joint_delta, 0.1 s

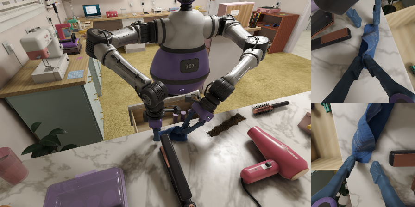R joints 100 42 -117 81 106 -74 -40, 546 -295 204, -9 4 -100, 96 -26 -9, 35. L joints 84 -5 -101 54 -66 43 -40, 569 -181 216, 8 -64 -77, -100 -6 -6, 1. Torso joints 130. Camera 971 -383 694, -78 16 -61, 23 97 -3

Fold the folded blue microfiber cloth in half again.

R521522509533487504514505 L490501509487509492508501
